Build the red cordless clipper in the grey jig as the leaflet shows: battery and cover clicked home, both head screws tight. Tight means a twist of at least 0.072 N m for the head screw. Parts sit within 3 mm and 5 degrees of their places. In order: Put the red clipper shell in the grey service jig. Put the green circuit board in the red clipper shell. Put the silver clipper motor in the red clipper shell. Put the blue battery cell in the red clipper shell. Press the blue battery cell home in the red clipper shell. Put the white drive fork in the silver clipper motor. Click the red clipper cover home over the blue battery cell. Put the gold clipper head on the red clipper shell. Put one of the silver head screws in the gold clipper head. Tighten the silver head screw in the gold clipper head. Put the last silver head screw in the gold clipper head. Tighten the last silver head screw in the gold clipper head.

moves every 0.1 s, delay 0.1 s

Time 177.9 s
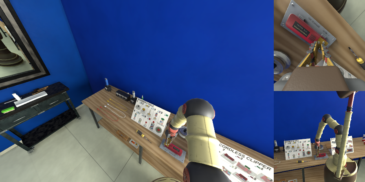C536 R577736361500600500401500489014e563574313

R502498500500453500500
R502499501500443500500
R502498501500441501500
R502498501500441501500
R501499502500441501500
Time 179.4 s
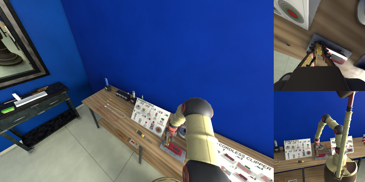C536 R577735364500600500599500512014e563575315

R497499497501442500500
R497499497500441500500
R497499497500441500500
R498498497500445500500
R499499497500466500500
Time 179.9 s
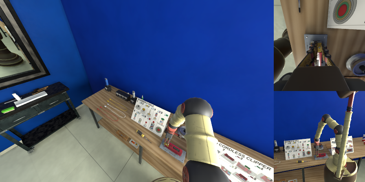C536 R575736363500600500534500594014e562574315

R499501498500488500486
hold
hold
hold
hold
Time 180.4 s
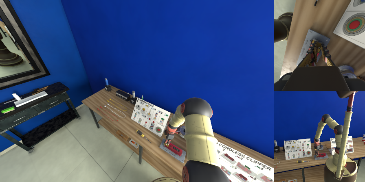C536 R575736363500600500514500599012e562575315

hold
hold
hold
hold
hold
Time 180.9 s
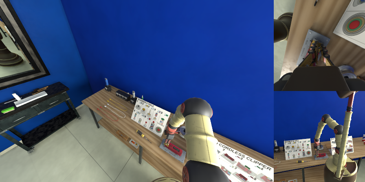C536 R575736363500600500515500599008e562575315

R500498500500525500500
R501499501500550500500
R502499502500558500500
R502499501500558500500
R503498501500559499500
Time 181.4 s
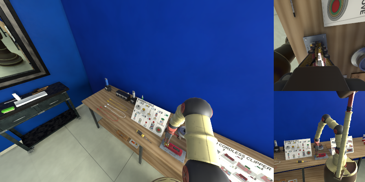C536 R576736364500600500575500566008e563575315

R503498500500559499500
R503499499500559499500
R503499499500559500500
R503498498500559500500
R502498497500558499500
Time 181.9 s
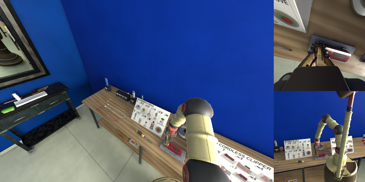C536 R577736364500600500587500451008e564575315

R502499497500558499500
R501499496500559499500
R500498496500559499500
R500498496500559499500
R499499496500559500500
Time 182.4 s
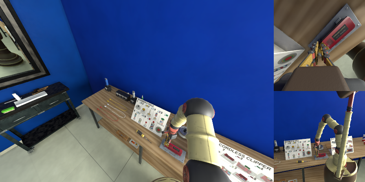C536 R578736363500600500506500400008e564575315

R498499496500559500500
R498498496500559499500
R497499497500559499500
R496499497500558500500
R496499498500554500500
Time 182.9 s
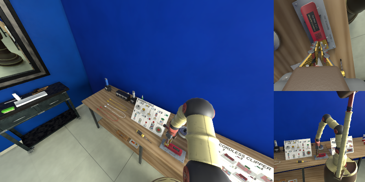C536 R577736361500600500408500461008e564574314

R498498498500534500500
R499498499500512500500
hold
hold
R500498499500500500510
R500498499500500500506
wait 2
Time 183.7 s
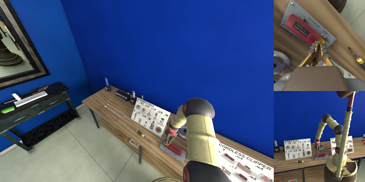C536 R577736361500600500401500490008e564574314

hold
hold
R499499498
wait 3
R500498499
R500496499500496500500
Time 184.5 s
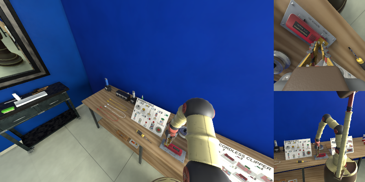C536 R577736361500600500401500490014e564574314

R501496499500476500500
R502497500500453500500
R502498501500443500500
R502499502501442500500
R502499502500441501500
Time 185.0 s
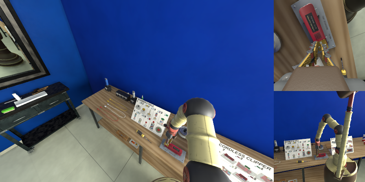C536 R578735362500600500423500437014e564574314

R501498502500441501500
R500498502500441500500
R499498502500441500500
R498498502500441501500
R498498502500441501500
